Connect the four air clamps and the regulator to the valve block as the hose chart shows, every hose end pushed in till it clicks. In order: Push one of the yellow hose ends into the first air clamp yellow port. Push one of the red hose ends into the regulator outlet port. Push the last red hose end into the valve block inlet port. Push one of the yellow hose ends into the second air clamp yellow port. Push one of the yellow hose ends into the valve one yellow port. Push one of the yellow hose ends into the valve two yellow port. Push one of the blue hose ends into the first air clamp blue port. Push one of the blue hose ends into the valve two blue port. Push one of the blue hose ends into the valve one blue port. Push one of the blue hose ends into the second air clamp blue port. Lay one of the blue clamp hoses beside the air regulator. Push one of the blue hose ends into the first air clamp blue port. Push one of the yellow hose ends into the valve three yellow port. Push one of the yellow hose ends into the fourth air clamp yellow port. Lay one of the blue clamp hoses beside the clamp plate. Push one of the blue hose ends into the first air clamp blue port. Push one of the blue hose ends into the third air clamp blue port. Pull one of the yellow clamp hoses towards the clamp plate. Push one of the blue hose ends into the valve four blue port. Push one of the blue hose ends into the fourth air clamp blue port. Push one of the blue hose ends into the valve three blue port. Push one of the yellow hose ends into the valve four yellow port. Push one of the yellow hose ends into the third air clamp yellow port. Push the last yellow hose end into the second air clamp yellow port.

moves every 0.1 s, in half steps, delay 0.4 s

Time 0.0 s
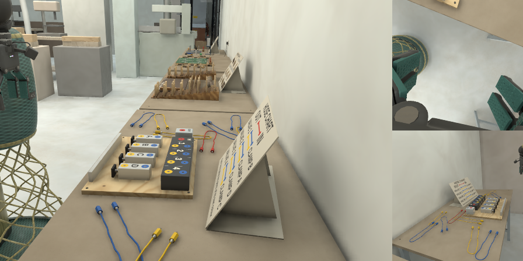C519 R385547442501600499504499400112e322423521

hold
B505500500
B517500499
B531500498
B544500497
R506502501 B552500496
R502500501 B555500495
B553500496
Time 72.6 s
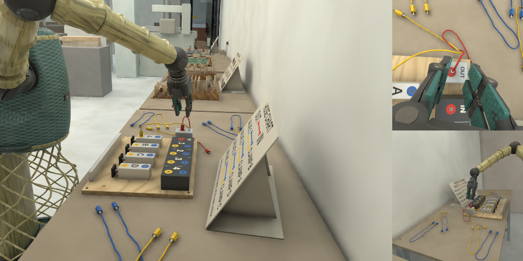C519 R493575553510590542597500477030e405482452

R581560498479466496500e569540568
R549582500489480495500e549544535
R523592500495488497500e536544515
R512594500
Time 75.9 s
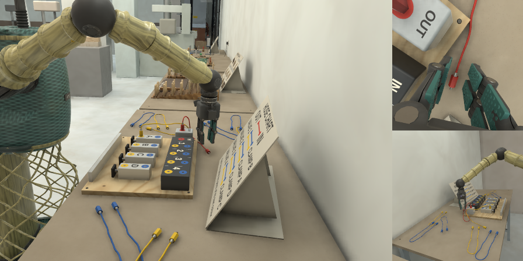C519 R515606547497600506595501533026e433493476

R500512500
hold
hold
hold
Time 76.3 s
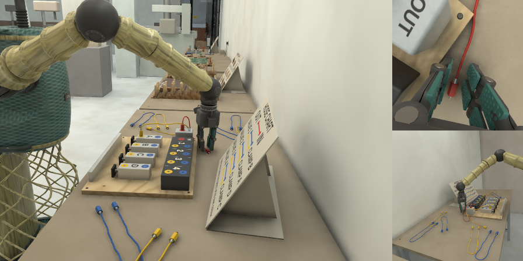C519 R514613547497600506595501532026e435497477

R499502502500500500481
hold
hold
R500500500
hold
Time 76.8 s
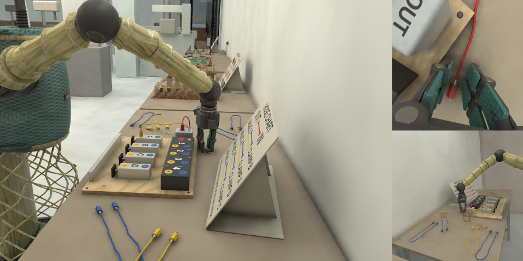C519 R515614547498600506595500532026e435497477

hold
R500486500
R499470497502506501500
R501450487504526500500
R501438475509546501500e468474469
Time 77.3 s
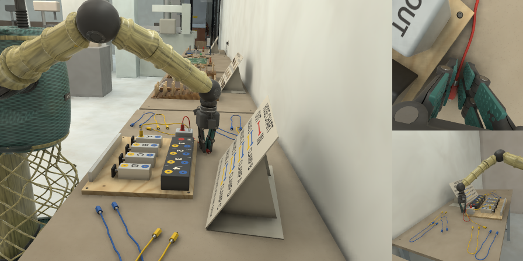C519 R515614547498600506595500532013e435497478

R504436467513558501500e459476456
R503448464518562502500e456478452
R501462463522562499500e453484446
R501472463525560494500e449490438
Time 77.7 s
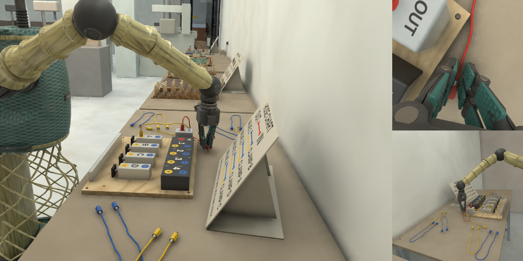C519 R515609546498600507597500524013e433494476

R500482462528558489500e444496435
R499488464530556486500
R496494460529556483500
R494498456527554479500
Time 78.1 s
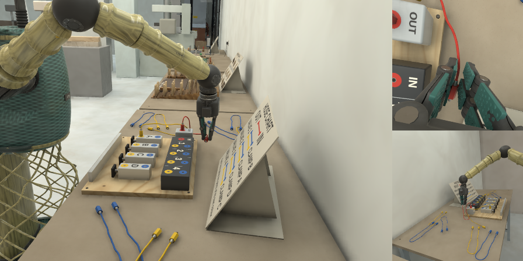C519 R515597539504598520598500480013e423489466

R489504444521544480500
R484508434514532485500
R475510440507518493500
R469508455
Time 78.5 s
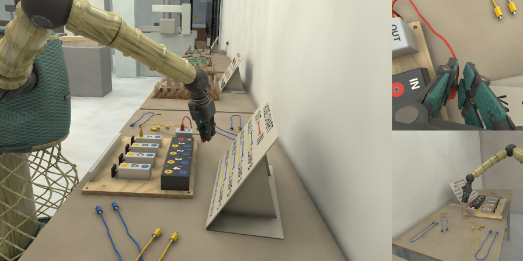C519 R515595529529589535577500436013e408486451

R469498470
R471488478e468500476
R474482482e469498478
R473482483e472496485
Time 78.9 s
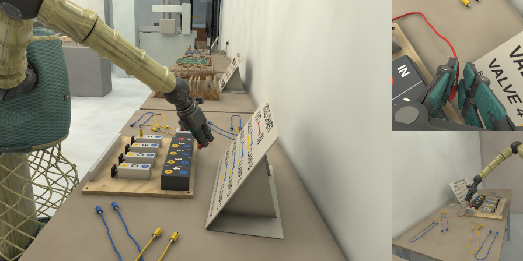C519 R512596517544582536563500422013e400483446

R477486488e478496489
R484488495e485500491
R490480501499500506500e487498494
R490470505e488494497
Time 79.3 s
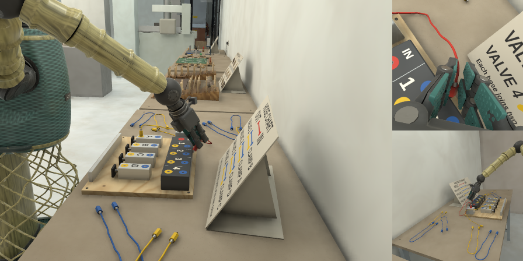C519 R507594512546581536563499422013e392482441

R483464527498494503500
R481466547500486500500
R478480559500480500500
R475492564500474500500
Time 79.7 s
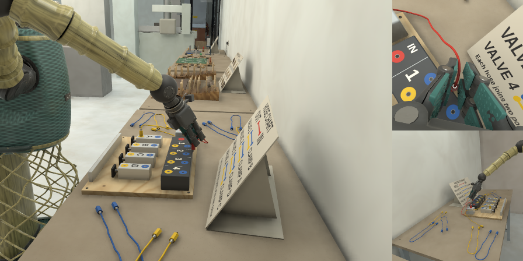C519 R504590510544582536563500422012e387481439

R474498566500472500500
R475500564502472501500
R475504560502474501500e520532491
R477508554502480501500e520522498
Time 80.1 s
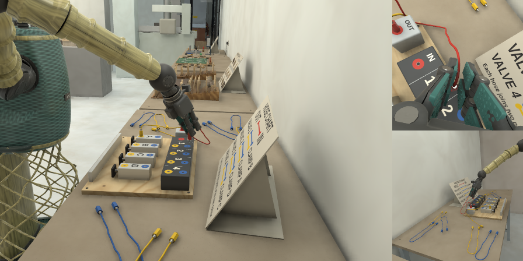C519 R500585518541583539569500428012e387480439

R482508541500488500500e517510503
R491506527500494500500e511504505
R496502514e504502500
Re501502498
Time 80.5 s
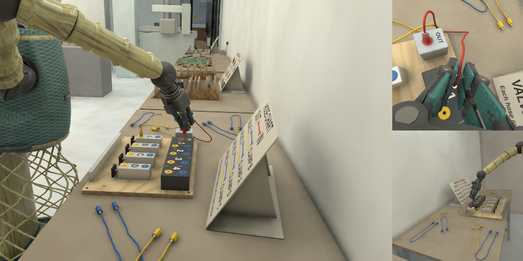C519 R495585532532583546582500443012e391485438

hold
hold
R498506496505500496500
R494512491509500494500
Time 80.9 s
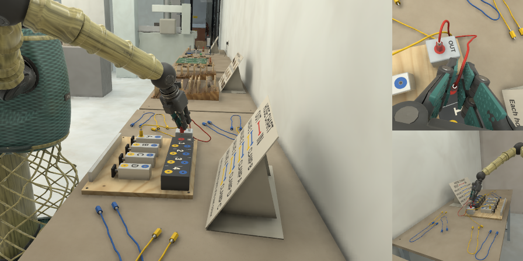C519 R492586538529583548585500448012e394486439

R494514491510500495500
R498514496
R499514502
R500514504
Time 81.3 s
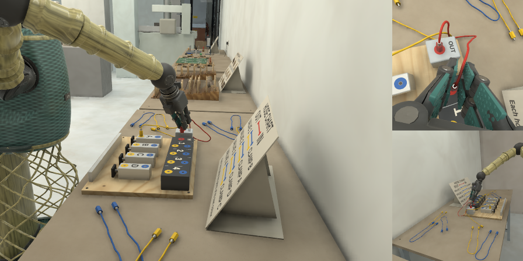C519 R492587538530582549585500448012e393487438

R499516502497500501500
R499520502496500502500
R501524503495500504500
R501526503
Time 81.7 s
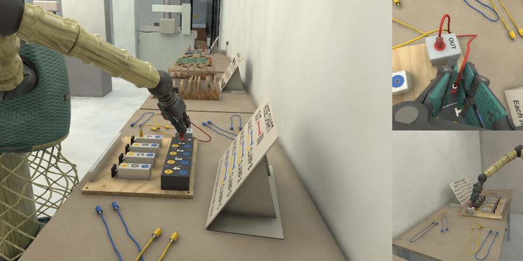C519 R492590536532579553585500448012e392492435

R498524499505500499500
R494514494513500494500
R496510495508500495500
R498504499498500503500
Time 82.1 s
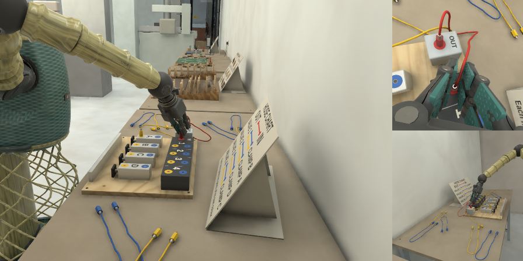C519 R492592537531580551585500448012e394490437

R501498503492500505500
R499494502495500504500
hold
hold
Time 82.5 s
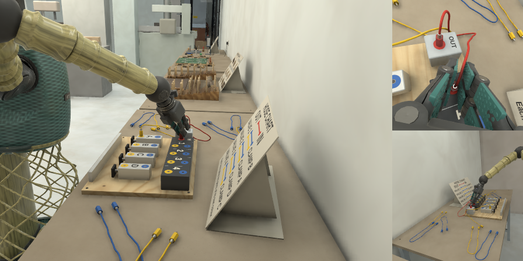C519 R492593536534576555585500448012e392494433

R497506501
R497516501
R497518501
hold
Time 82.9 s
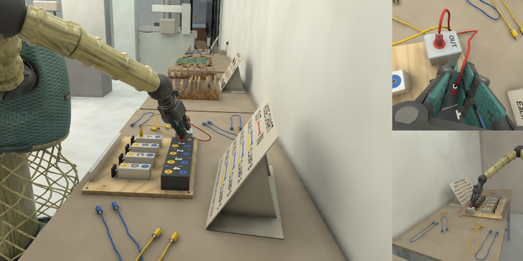C519 R492593536532579553585500448012e393493435

R498512499
R498506499499500502513
R497504501
hold
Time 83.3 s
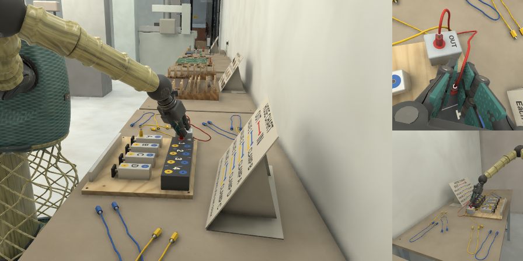C519 R492593536533578553585500448012e393493435

hold
R498494499500500500505
R495484492
R489468484
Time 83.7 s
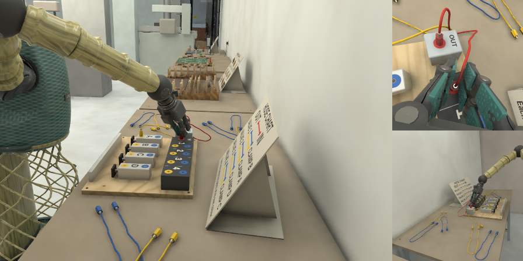C519 R491593536532579553585500448024e393493435

R472450473496498502500
R454436476492494505500
R433436518483486508500e465456507
R416448564473478514500e500422549
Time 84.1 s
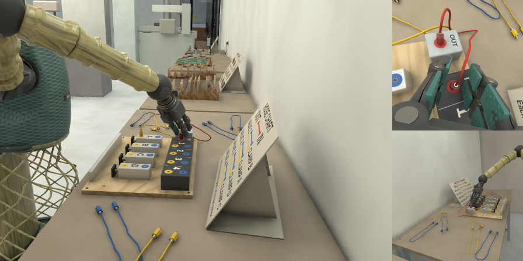C519 R491591535532579553585500448030e390492433

R413466599466472517500e533400588
R416478618465468516500e552398614
R423490626464466513500e565406631
R431500629466464510500e572420643
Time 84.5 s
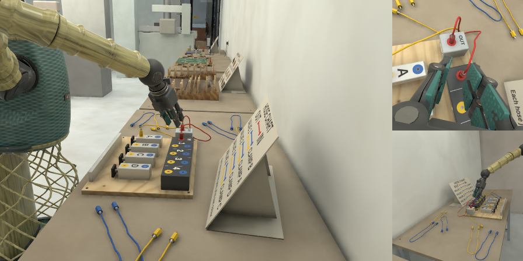C519 R482580533527582550588500452030e382488431

R447504632470462507500e579436651
R462506639475462506500e579454654
R479506642480464502500e577472650
R492514636486468501500e573492641
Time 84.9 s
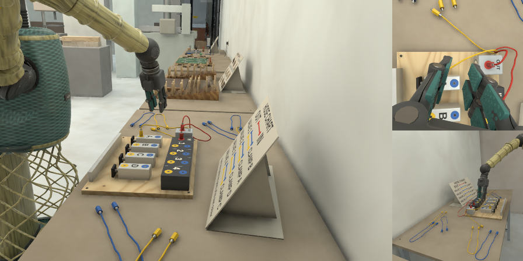C519 R464575556509595531596500472030e391467454

R501534618490472501500e568508626
R504556596495478501524e564522610
R506570574498486499500e557530587
R507576554501490498500
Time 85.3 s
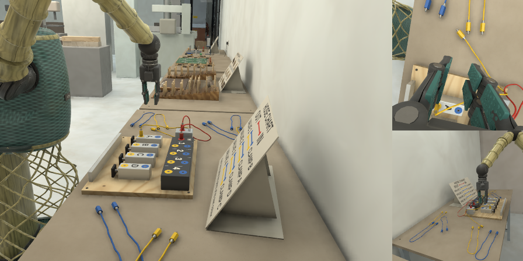C519 R456576585500599512600500499030e407455487

R504578543501494498500
R506574536500494500500
R506556529
R505536519501498498500
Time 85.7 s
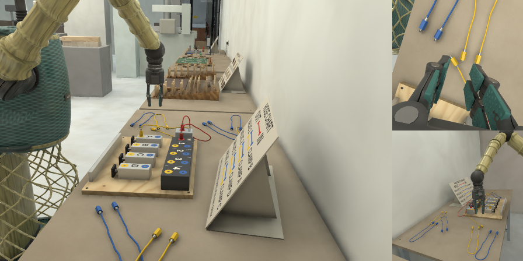C519 R456586606498600506599501515044e421459511

R500516507
hold
hold
hold
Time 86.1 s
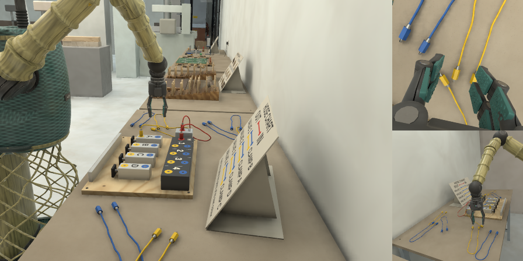C519 R458601614498600505598501520054e429466524

R500510500500498500476
R499524502
R501536503e519520511
R501540503
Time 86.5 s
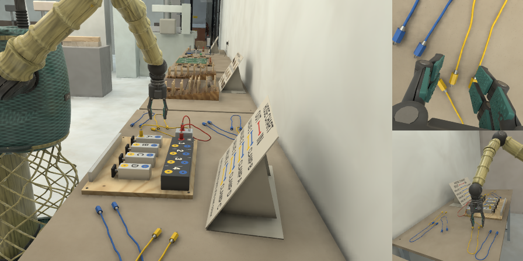C519 R458603615499600506598500520054e430466526

R499536502
R499526502
R498518499
R500512500
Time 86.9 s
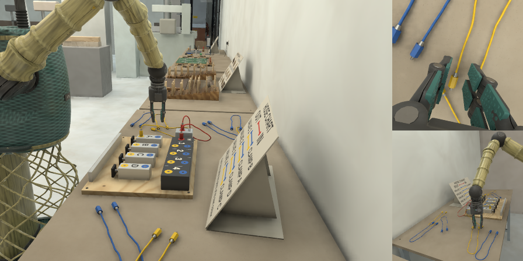C519 R458607615499600506598500521030e432469528

R500506500
hold
hold
R500502500502500501477
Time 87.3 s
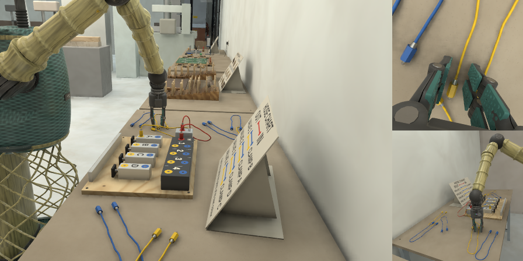C519 R458614615499600506598500521030e434471531

hold
hold
hold
hold
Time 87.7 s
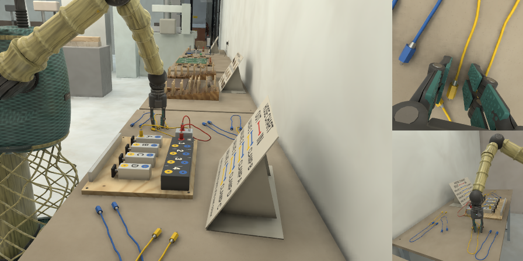C519 R458614615499600506598500521029e435471531

hold
R498486499
R501468494502502501500
R512444465511508502500
R524430435521516504500
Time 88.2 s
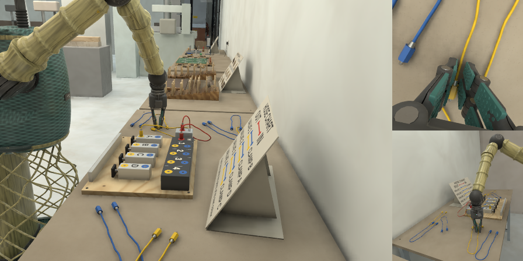C519 R458614615499600506598500521013e435472530

R525444424536520506500e468506333
R521472431548520506500e468526333
R521494435553518505500e472544340
R525514429550516502500e475564346
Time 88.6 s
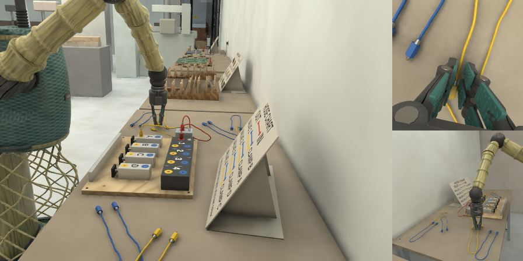C519 R459608613499600509598500518013e432469523

R526532420539514501500e480580361
R518542424521508501500e484572396
R513534437507502500500e485546432
R505516449e480522455
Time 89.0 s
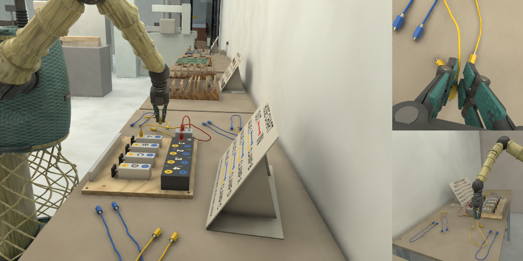C519 R464600598498591541600500504013e425473488

R501498456e475506464
R498486461497500501500e474498470
R499484467e476492478
R500486474e481488489
